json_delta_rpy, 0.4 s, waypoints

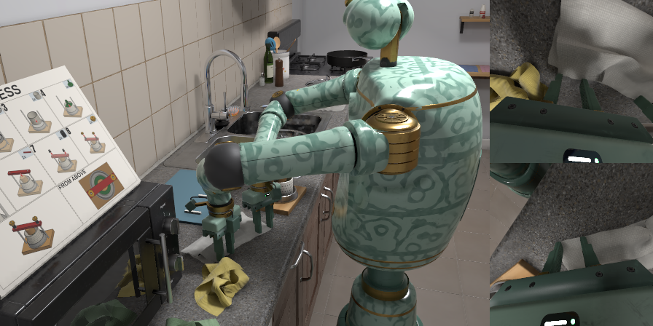R 344 -47 19, -5 3 -100, 61 79 0, 34. L 422 106 19, -4 2 -100, -36 -93 -1, 35. Base. Camera 128 1126 726, 20 -90 -39, -98 -21 -4

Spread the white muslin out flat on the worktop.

{"right": {"position": {"x": -0.2, "y": 0.6, "z": -4.4}}, "left": {"position": {"x": -0.4, "y": 0.0, "z": -4.2}, "rotation": {"roll": -0.2, "pitch": -0.1, "yaw": 0.0}}, "base": {"forward": 0.0, "left": -0.1, "turn_left": 0.0}}
